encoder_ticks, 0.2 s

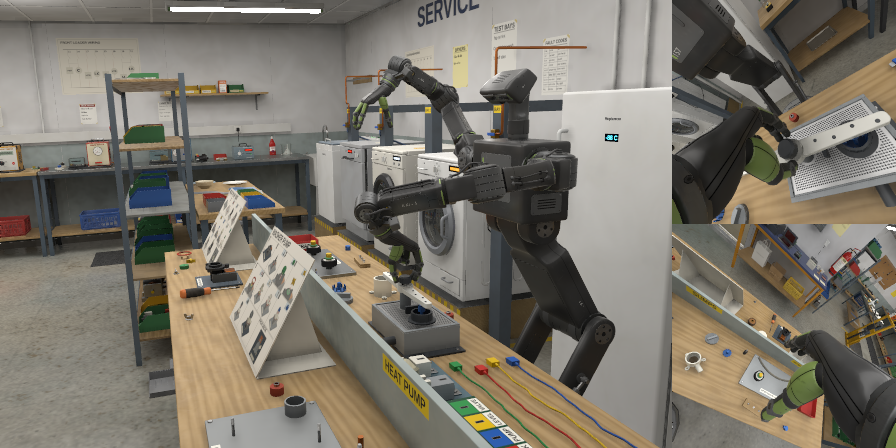R joints 6 130 31 102 -58 78 -150, 381 -312 535, 0 0 -100, 100 0 0, 96, tips 15 -12 123, 21 106 124, 4 106 125, -13 107 122, -28 104 102. L joints 91 23 -105 53 122 -107 -142, 501 200 151, 1 -1 -100, 99 15 1, 38, tips 15 -20 124, 24 -73 125, 6 -73 125, -10 -42 60, -22 -40 55. Torso joints 466. Base. Camera 1106 1557 600, -29 -94 -20, -95 30 -3
2116,3530,2403,3207,1391,2930,338,96,15,-12,123,21,106,124,4,106,125,-13,107,122,-28,104,102,3082,2311,850,2653,3439,830,437,38,15,-20,124,24,-73,125,6,-73,125,-10,-42,60,-22,-40,55,466,0,0,2048

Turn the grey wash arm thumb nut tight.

2116,3530,2403,3205,1392,2931,337,96,15,-12,123,21,106,124,4,106,125,-13,107,122,-28,104,102,3077,2392,869,2704,3525,947,684,38,15,-20,125,24,-74,125,6,-73,125,-10,-40,64,-21,-39,59,465,0,0,2048
